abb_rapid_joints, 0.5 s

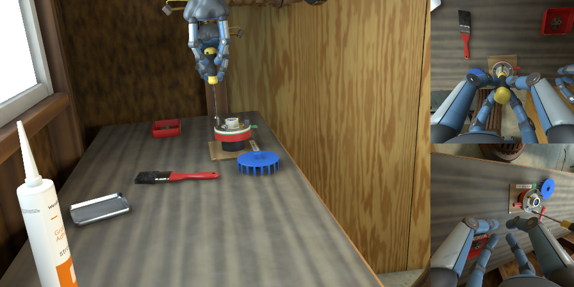R joints 80 70 -86 87 94 -87 -34, 632 -531 1145, 5 42 -90, 77 57 31, 30, tips 0 -25 179, 24 0 179, 0 25 179, -25 0 179. L joints -18 89 -91 53 89 -88 -162, 671 -320 1232, 0 0 -100, 59 -81 0, 29, tips 0 25 178, 23 0 178, 0 -24 179, -23 0 178. Torso joints 567. Base. Camera 863 868 1383, -14 -94 -32, -98 18 -9
T_ROB_R: MoveAbsJ [79.5,70.3,-85.5,86.6,94.5,-87.3,-33.5], vmax, fine, tool0;
T_ROB_R: g_MoveTo 29.9;
T_ROB_R: Set_thumb [0.0,-24.9,178.8];
T_ROB_R: Set_index [24.5,0.1,178.8];
T_ROB_R: Set_middle [0.4,24.6,179.0];
T_ROB_R: Set_ring [-24.8,-0.1,178.6];
T_ROB_L: MoveAbsJ [-18.2,88.5,-91.4,52.9,89.4,-87.9,-162.5], vmax, fine, tool0;
T_ROB_L: g_MoveTo 29.5;
T_ROB_L: Set_thumb [0.0,25.1,178.4];
T_ROB_L: Set_index [23.1,0.5,177.8];
T_ROB_L: Set_middle [-0.4,-24.0,178.5];
T_ROB_L: Set_ring [-22.6,0.5,177.9];
Set_torso [567.5];
Set_base [0.0,0.0,0.0];

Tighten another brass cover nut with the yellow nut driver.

T_ROB_R: MoveAbsJ [79.5,70.4,-85.4,86.8,94.6,-87.4,-33.4], vmax, fine, tool0;
T_ROB_R: g_MoveTo 30.0;
T_ROB_R: Set_thumb [0.0,-24.3,178.8];
T_ROB_R: Set_index [24.1,0.1,178.8];
T_ROB_R: Set_middle [0.4,24.2,179.0];
T_ROB_R: Set_ring [-24.5,-0.1,178.5];
T_ROB_L: MoveAbsJ [-18.2,88.9,-91.8,53.0,89.9,-87.8,-166.4], vmax, fine, tool0;
T_ROB_L: g_MoveTo 37.0;
T_ROB_L: Set_thumb [0.0,28.9,177.3];
T_ROB_L: Set_index [27.0,0.5,176.7];
T_ROB_L: Set_middle [-0.4,-28.0,177.3];
T_ROB_L: Set_ring [-26.5,0.5,176.8];
Set_torso [566.0];
Set_base [0.0,0.1,0.0];
